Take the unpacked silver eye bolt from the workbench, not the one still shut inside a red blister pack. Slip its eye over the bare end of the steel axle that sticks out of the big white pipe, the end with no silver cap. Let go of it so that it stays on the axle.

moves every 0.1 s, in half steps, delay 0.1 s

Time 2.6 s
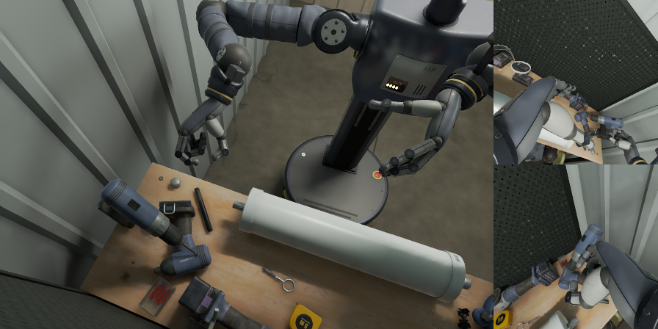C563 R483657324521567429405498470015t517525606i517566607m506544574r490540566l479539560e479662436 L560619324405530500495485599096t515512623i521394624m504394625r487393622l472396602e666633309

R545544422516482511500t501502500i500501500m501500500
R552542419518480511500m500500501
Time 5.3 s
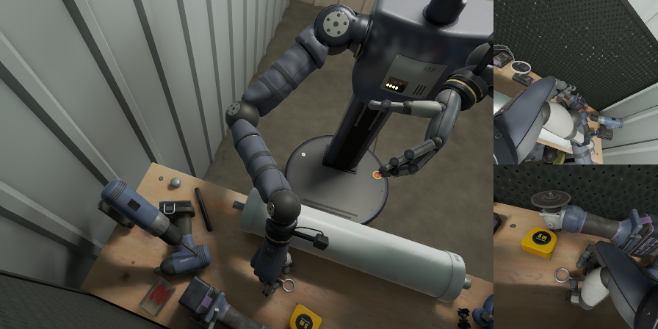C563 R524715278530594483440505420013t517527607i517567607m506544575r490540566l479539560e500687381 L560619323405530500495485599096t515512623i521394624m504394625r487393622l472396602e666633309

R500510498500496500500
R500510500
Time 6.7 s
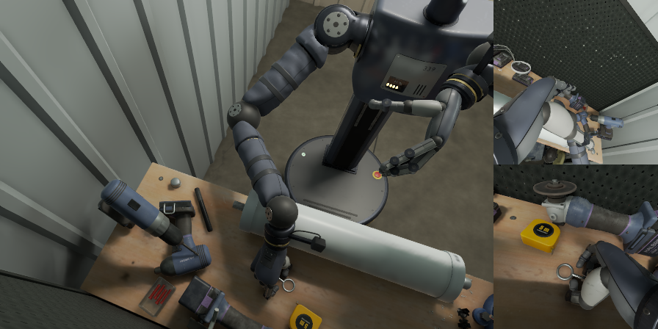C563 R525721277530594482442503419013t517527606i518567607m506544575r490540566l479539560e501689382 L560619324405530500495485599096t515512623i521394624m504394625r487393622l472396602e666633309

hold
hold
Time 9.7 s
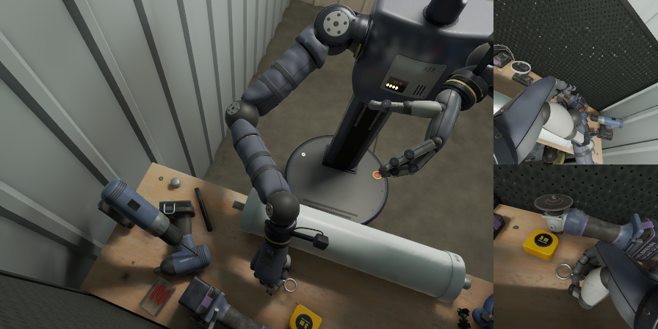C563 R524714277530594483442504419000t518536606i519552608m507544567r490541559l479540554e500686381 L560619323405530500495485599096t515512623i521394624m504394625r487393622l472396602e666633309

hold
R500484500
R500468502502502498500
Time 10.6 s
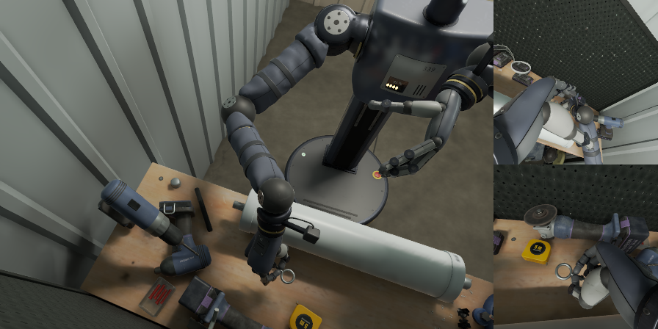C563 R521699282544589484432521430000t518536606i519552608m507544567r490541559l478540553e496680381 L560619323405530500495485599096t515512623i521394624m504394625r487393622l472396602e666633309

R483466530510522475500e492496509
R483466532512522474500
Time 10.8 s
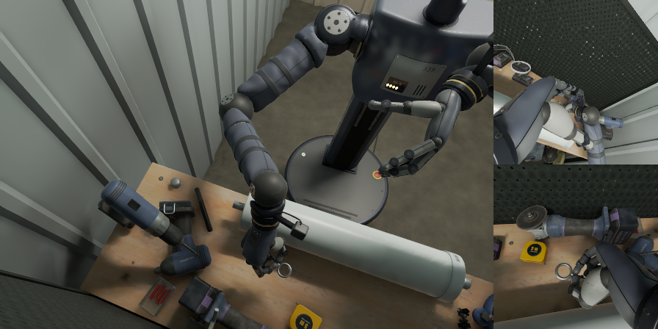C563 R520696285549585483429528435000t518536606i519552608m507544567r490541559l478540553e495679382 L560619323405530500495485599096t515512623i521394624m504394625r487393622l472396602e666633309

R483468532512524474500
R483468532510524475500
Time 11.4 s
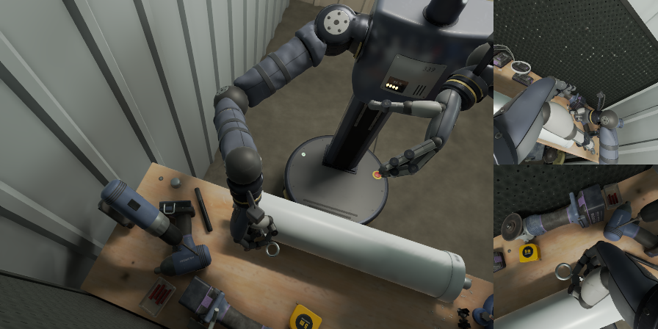C563 R514685296569569476428559463000t518536606i519552608m507544567r490541559l478540553e491678389 L560619323405530500495485599096t515512623i521394624m504394625r487393622l472396602e666633309

R473484554506524475500
R470486558506524475500
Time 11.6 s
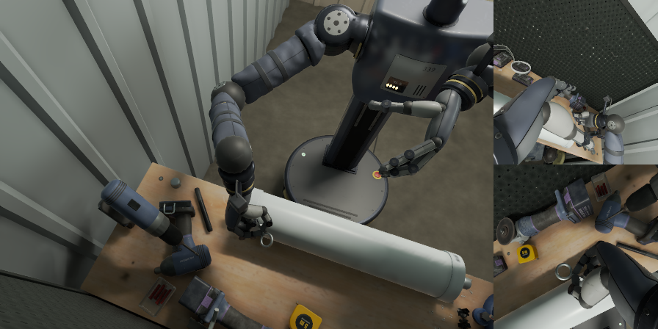C563 R511683302572562471431566471000t518536606i519552608m507544567r490541559l478540553e488678394 L560619323405530500495485599096t515512623i521394624m504394625r487393622l472396602e666633309

R467492563506526475500
R466496567506526475500e484514570
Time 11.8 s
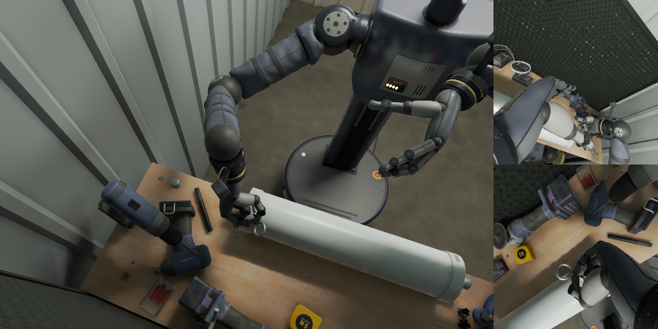C563 R508681307575558466434572477000t518536606i519552608m507544567r490541559l478540553e487679397 L560619323405530500495485599096t515512623i521394624m504394625r487393622l472396602e666633309

R468496570504526474500e486510575
R468498568504524474500
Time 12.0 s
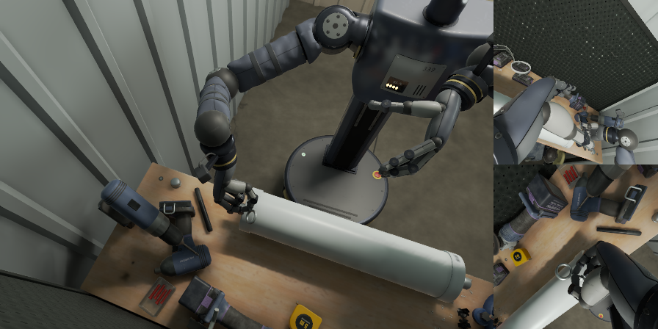C563 R504681314576551460439578485000t518536606i519552608m507544567r490541559l478540553e485680405 L560619323405530500495485599096t515512623i521394624m504394625r487393622l472396602e666633309

R469506564504524474500
R472516558507524473500
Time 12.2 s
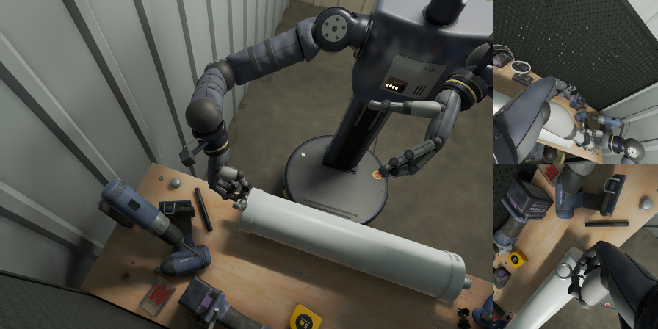C563 R500680323576542451448585494000t518536606i519552608m507544567r490541559l478540553e483680419 L560619323405530500495485599096t515512623i521394624m504394625r487393622l472396602e666633309

R479528553509522473500
R482540546509522473500
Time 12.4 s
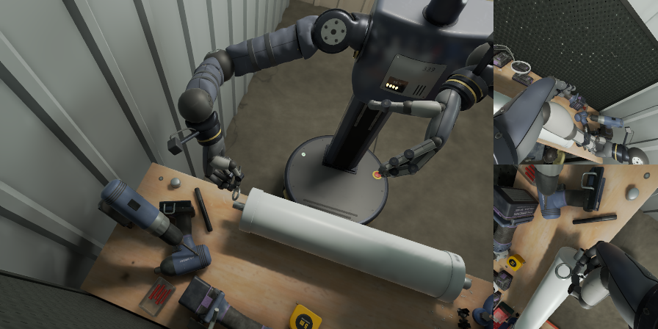C563 R497682329575536445457590501000t518536606i519552608m507544567r490541559l478540553e483680428 L560619323405530500495485599096t515512623i521394624m504394625r487393622l472396602e666633309

R488552536509520471500e513518557
R493562529509518471500e519532544
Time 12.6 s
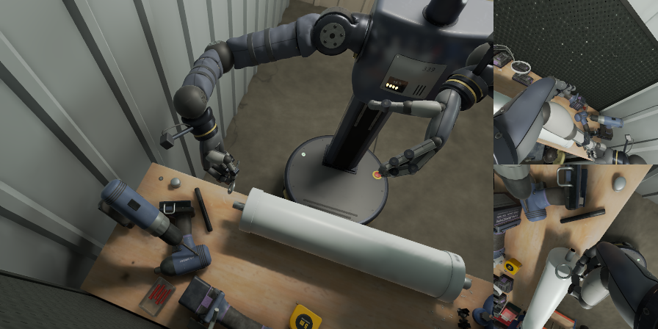C563 R495686332574531441465593506000t518536606i519552608m507544567r490541559l478540553e483680432 L560619323405530500495485599096t515512623i521394624m504394625r487393622l472396602e666633309

R496570522509516473500
R499566516508514477500
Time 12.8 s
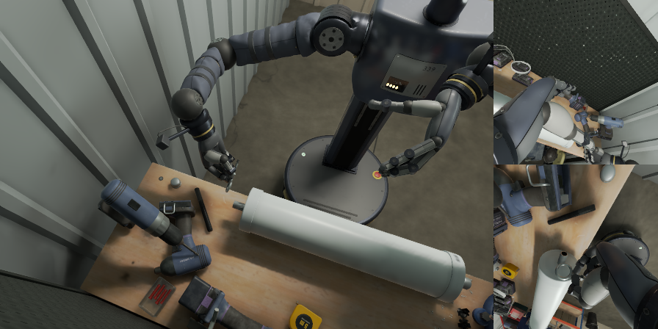C563 R494692336573525437476597511000t518536606i519552608m507544567r490541559l478540553e485683437 L560619323405530500495485599096t515512623i521394624m504394625r487393622l472396602e666633309

R500550510507510483500
R501534506506506489500
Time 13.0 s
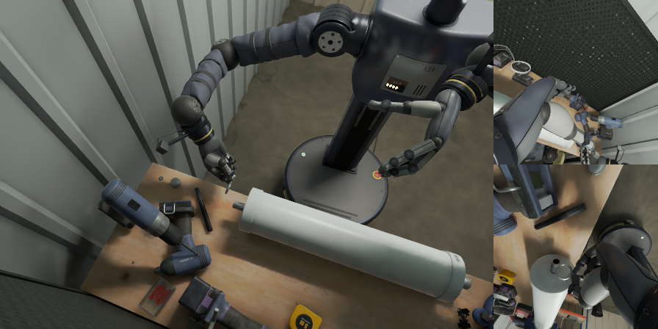C563 R494699337572520433486598515000t518536606i519552608m507544567r490541559l478540553e487687440 L560619323405530500495485599096t515512623i521394624m504394625r487393622l472396602e666633309

R501516504503504494500
hold
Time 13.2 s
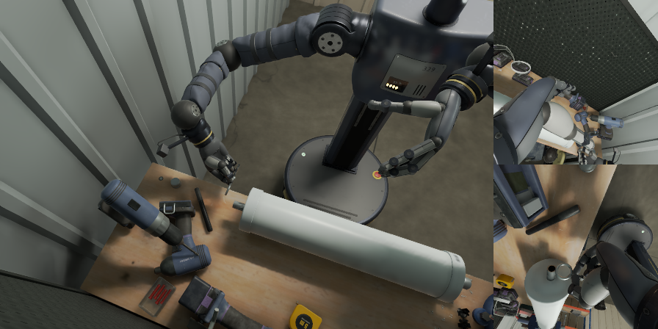C563 R494703338571518432491598517000t518536606i519552608m507544567r490541559l478540553e488689440 L560619323405530500495485599096t515512623i521394624m504394625r487393622l472396602e666633309

hold
hold
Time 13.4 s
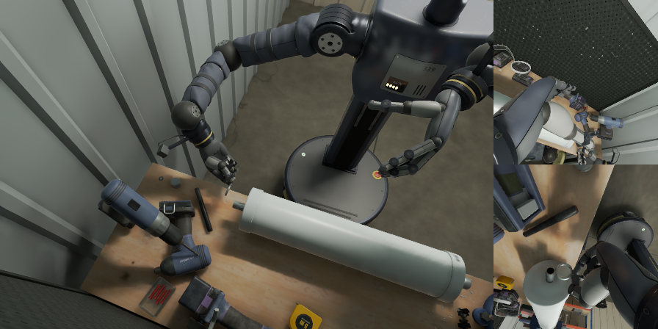C563 R494704338570518431492598518000t518536606i519552608m507544567r490541559l478540553e489689441 L560619323405530500495485599096t515512623i521394624m504394625r487393622l472396602e666633309

hold
R501500492500498500500
R501500484502498500500
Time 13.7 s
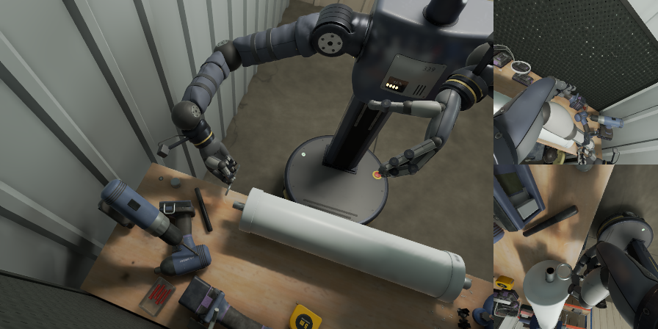C563 R494704338570518431492598518000t518536606i519552608m507544567r490541559l478540553e488689440 L560619323405530500495485599096t515512623i521394624m504394625r487393622l472396602e666633309

R500500476502498500500
R499500471502496502500
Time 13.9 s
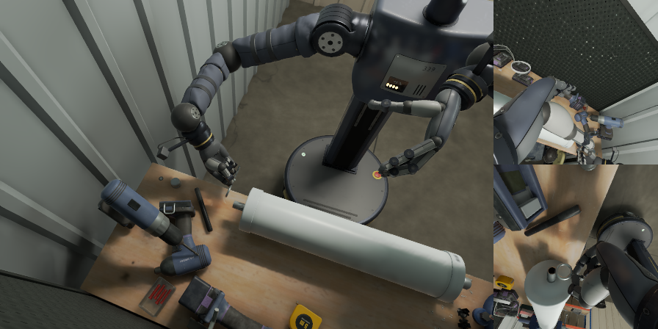C563 R494704336571519432492598518000t518536606i519552608m507544567r490541559l478540553e488689437 L560619323405530500495485599096t515512623i521394624m504394625r487393622l472396602e666633309

R501502472502496502500
R504502476502498500500
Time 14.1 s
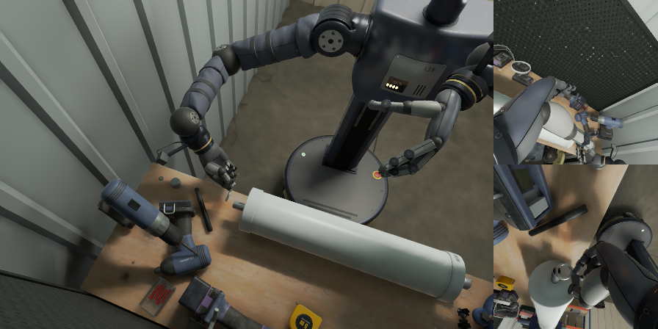C563 R494704333572519433491598519000t518536606i519552608m507544567r490541559l478540553e487689435 L560619323405530500495485599096t515512623i521394624m504394625r487393622l472396602e666633309

R509502485
R512504492
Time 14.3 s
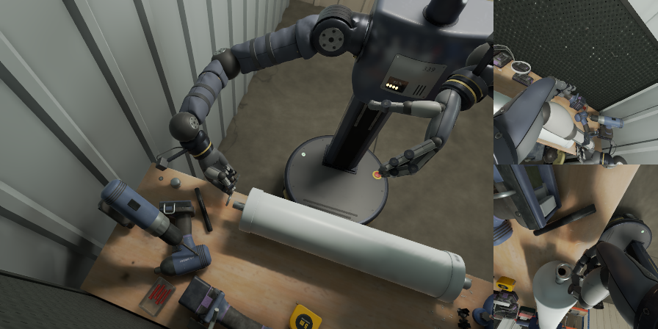C563 R495704330572520434491598519000t518536606i519552608m507544567r490541559l478540553e487690431 L560619323405530500495485599096t515512623i521394624m504394625r487393622l472396602e666633309

R511504496
R511504498
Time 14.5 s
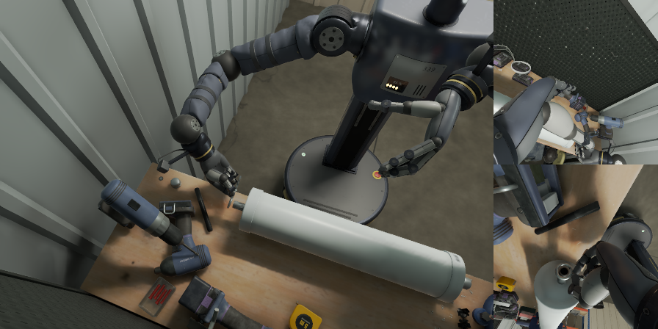C563 R496705329572520434491598519000t518536606i519552608m507544567r490541559l478540553e488690431 L560619323405530500495485599096t515512623i521394624m504394625r487393622l472396602e666633309

R511504498
R509504497
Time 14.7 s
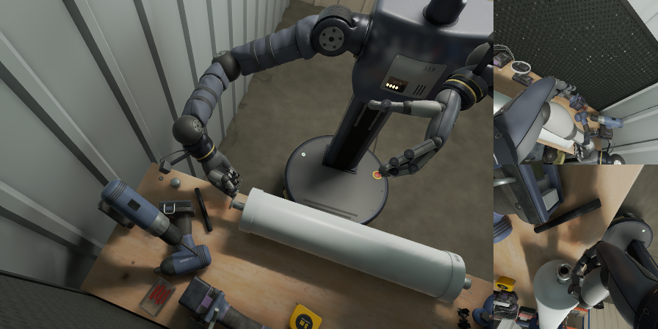C563 R497705329572520434491598519000t518536606i519552608m507544567r490541559l478540553e488690431 L560619323405530500495485599096t515512623i521394624m504394625r487393622l472396602e666633309

R509504497
R509502497
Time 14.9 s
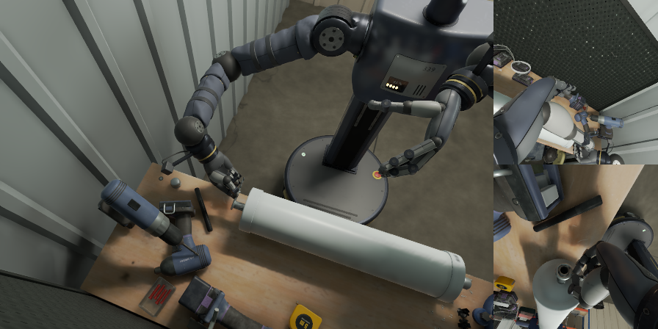C563 R498706329572520434491598519000t518536606i519552608m507544567r490541559l478540553e488691431 L560619323405530500495485599096t515512623i521394624m504394625r487393622l472396602e666633309

R506500499
hold
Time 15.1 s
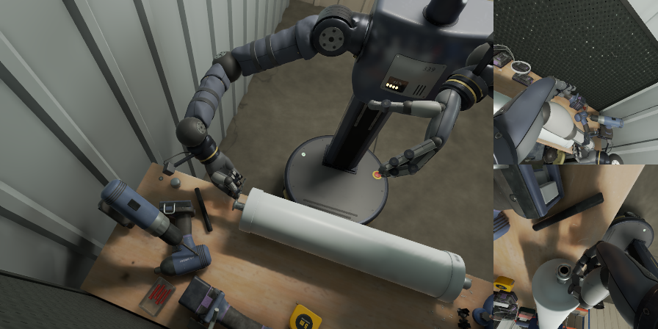C563 R499706329572520434491598519000t518536606i519552608m507544567r490541559l478540553e488691431 L560619323405530500495485599096t515512623i521394624m504394625r487393622l472396602e666633309

R500500500
hold
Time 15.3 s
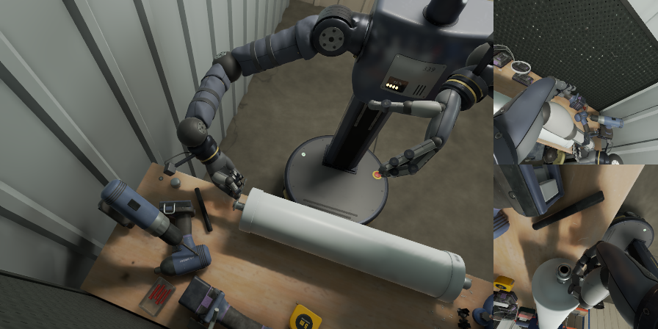C563 R499706329572520434491598519000t518536606i519552608m507544567r490541559l478540553e488691431 L560619323405530500495485599096t515512623i521394624m504394625r487393622l472396602e666633309

hold
R502500498500500498500
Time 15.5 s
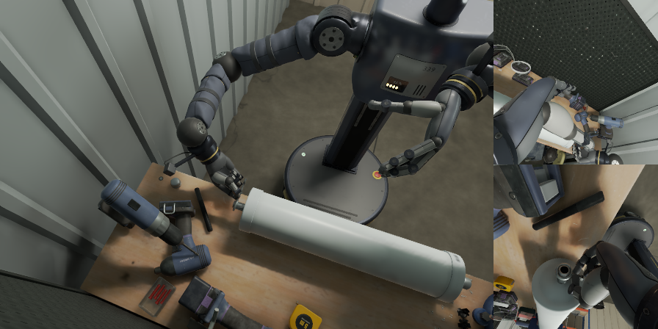C563 R499706329572520434491598519000t518536606i519552608m507544567r490541559l478540553e488691431 L560619323405530500495485599096t515512623i521394624m504394625r487393622l472396602e666633309

R504500499
R506498499499500496500
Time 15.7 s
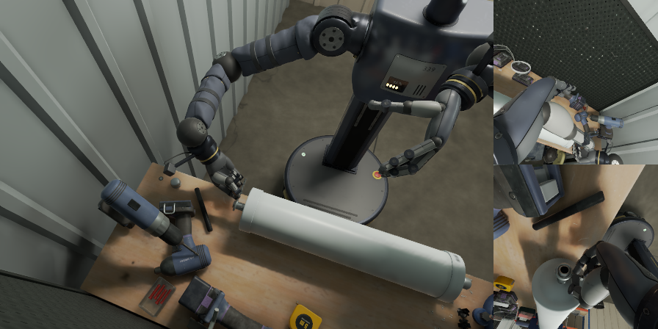C563 R499706328572519434492598520000t517536606i519552608m507544567r490541559l478540553e488691431 L560619323405530500495485599096t515512623i521394624m504394625r487393622l472396602e666633309

R506498499499500496500
R504500499499500496500
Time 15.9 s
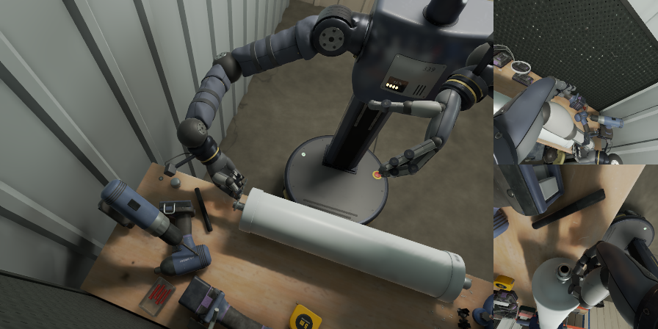C563 R500706328573518434493598519000t517536606i519552608m507544567r490541559l478540553e488692431 L560619323405530500495485599096t515512623i521394624m504394625r487393622l472396602e666633309

R507500497499500496500
R511500496497500495500
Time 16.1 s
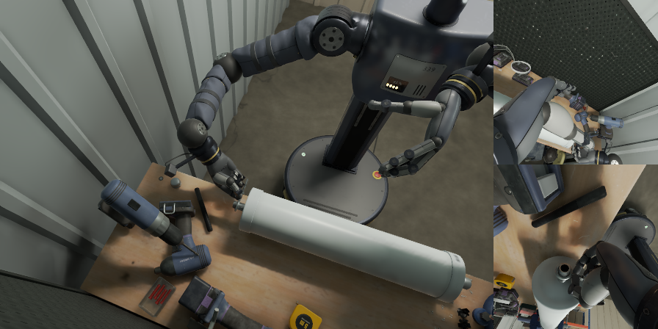C563 R500706328573516434495598519000t517536606i519552608m507544567r490541559l478540553e489692430 L560619323405530500495485599096t515512623i521394624m504394625r487393622l472396602e666633309

R513500496497500495500
R513500496499500496500
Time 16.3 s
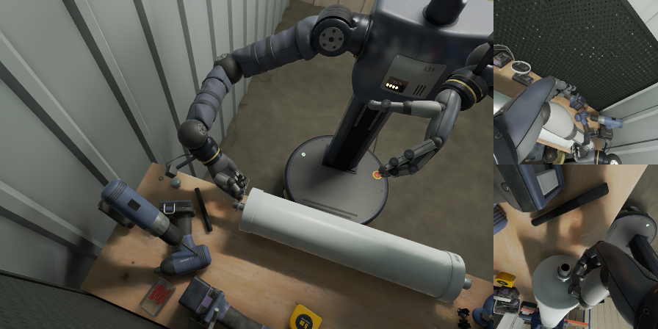C563 R501706328573515434496598518000t517536606i519552608m507544567r490541559l478540553e489693430 L560619323405530500495485599096t515512623i521394624m504394625r487393622l472396602e666633309

R513498496499500496500
hold
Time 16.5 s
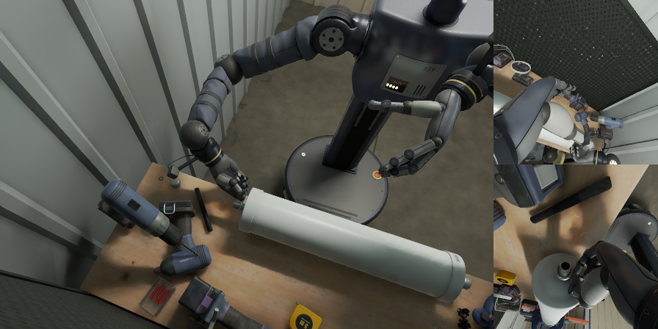C563 R503706327574513434498599517000t517536606i519552608m507544567r490541559l478540553e490694430 L560619323405530500495485599096t515512623i521394624m504394625r487393622l472396602e666633309

R502500498
hold
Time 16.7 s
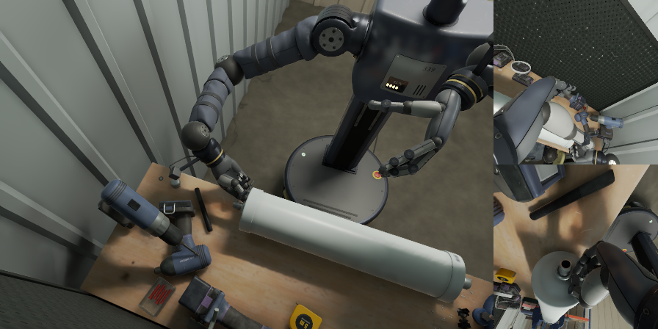C563 R504706327574512433499599517000t517536606i519552608m507544567r490541559l478540553e490694430 L560619323405530500495485599096t515512623i521394624m504394625r487393622l472396602e666633309

hold
Rt501502499
Rt500501500i500499500
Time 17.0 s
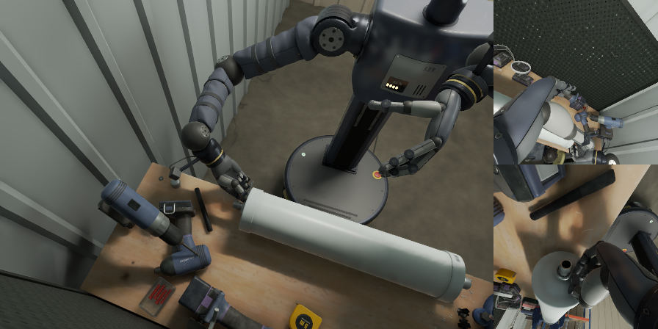C563 R504706327574512433499599517000t518536606i519552608m507544567r490541559l478540553e490694430 L560619323405530500495485599096t515512623i521394624m504394625r487393622l472396602e666633309

Rt500499500i500501500
Rt500498500i500502500
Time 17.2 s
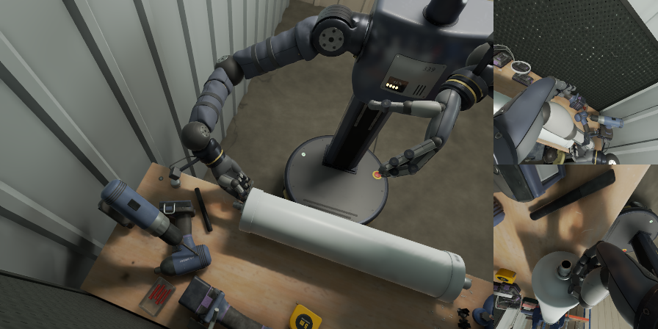C563 R504706327574512433499599517000t518536606i519552608m507544567r490541559l478540553e490694430 L560619323405530500495485599096t515512623i521394624m504394625r487393622l472396602e666633309

Rt500496501i500504500
Rt500495501i499505500
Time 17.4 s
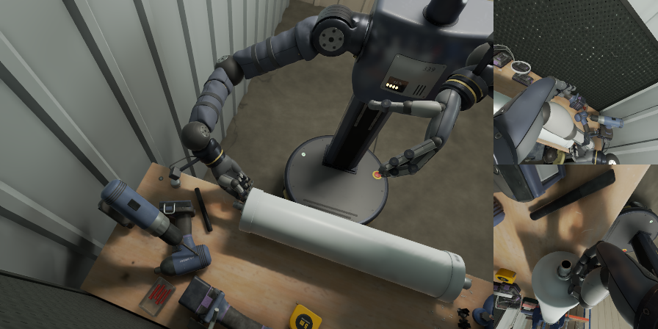C563 R504706327574512433499599517000t518535606i519554608m507544567r490541559l478540553e490694430 L560619323405530500495485599096t515512623i521394624m504394625r487393622l472396602e666633309

Rt499491500i498514499m500500503r500499503l500499502
Rt500494500i498515499m500500505r500498503l501498503
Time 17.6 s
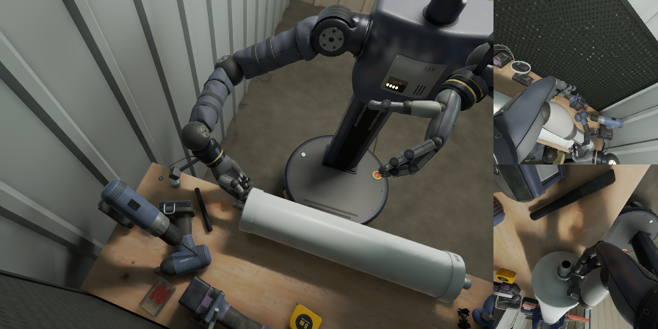C563 R504706327574512433499599517002t518533607i519556608m507544567r490541559l478540553e490694430 L560619323405530500495485599096t515512623i521394624m504394625r487393622l472396602e666633309

Ri499512498m500500506r501498503l501498503
Ri499505500r500499503l501499502
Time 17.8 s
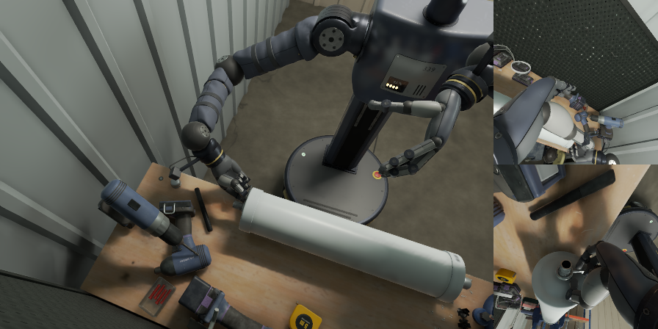C563 R504706327574512433499599517013t517527607i517567608m507544570r490540561l478539555e490694430 L560619323405530500495485599096t515512623i521394624m504394625r487393622l472396602e666633309

Ri500499501r500500502l501500502
Ri500497501m500500501r500500502
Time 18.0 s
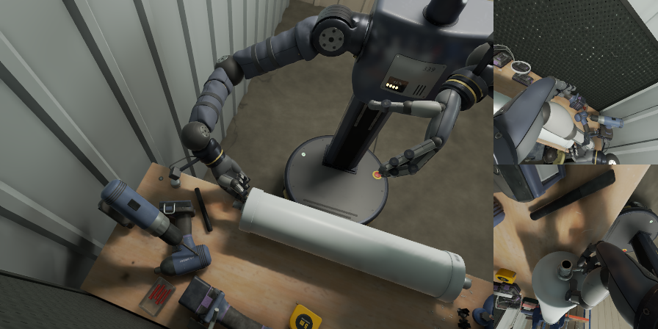C563 R504706327574512433499599517016t518527607i517572607m507544573r490539563l479538557e490694430 L560619323405530500495485599096t515512623i521394624m504394625r487393622l472396602e666633309

R500500502i500496500r500500502l500500501
R493498507l500500501
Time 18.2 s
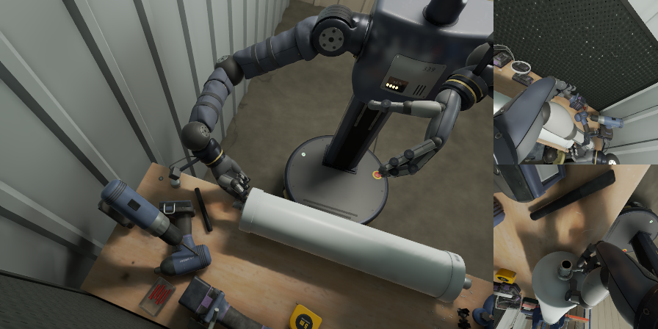C563 R504706327574512433499599517015t518527607i517569608m507544574r490539564l479538558e490694430 L560619323405530500495485599096t515512623i521394624m504394625r487393622l472396602e666633309

R486494512i500498500r500501501
R483486519502500502500r500501501l500501501
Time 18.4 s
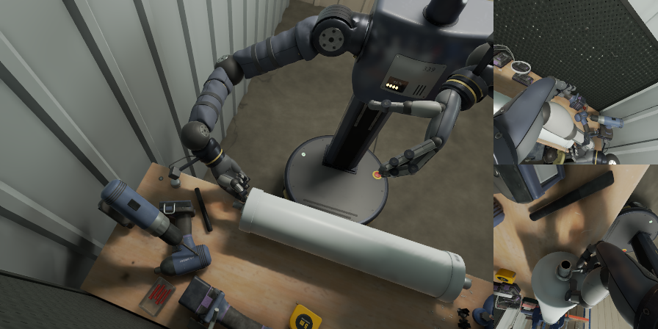C563 R503706328574512433499599517014t518527607i517568608m507544574r490539565l479538558e489693431 L560619323405530500495485599096t515512623i521394624m504394625r487393622l472396602e666633309

R483476528503500507500
R490460537504498511500
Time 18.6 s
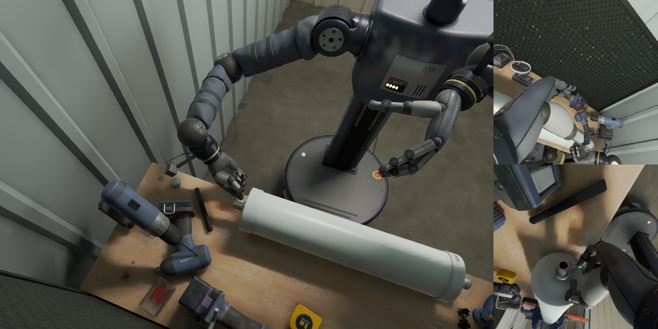C563 R501705329573513433498598517013t518527607i517567608m507544574r490540565l479538559e489692432 L560619323405530500495485599096t515512623i521394624m504394625r487393622l472396602e666633309

R495446544506498515500e485462530
R496440548507500517500
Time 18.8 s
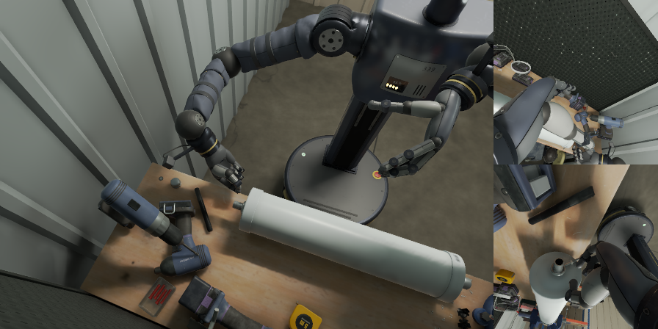C563 R499699335573519434493598519013t518527607i517567608m507544574r490540566l479539559e486686437 L560619323405530500495485599096t515512623i521394624m504394625r487393622l472396602e666633309

R496440548507500517500
R497444542506500515500
